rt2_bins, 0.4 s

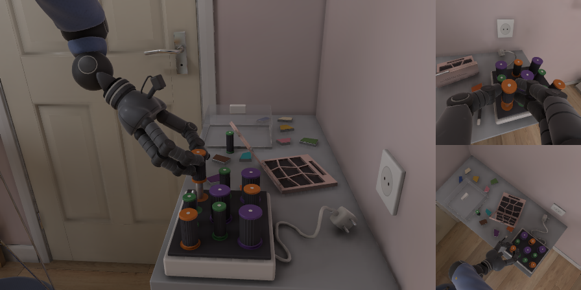R 777 -189 138, 75 -28 -60, -35 -94 1, 22, tips 0 -23 176, 15 21 178, -15 22 178. Base. Camera 833 -799 441, -2 91 -41, 100 0 -3

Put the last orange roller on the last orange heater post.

0 128 128 103 128 128 128 242 128 128 128 128 128 128 128 128 128 128 128 128
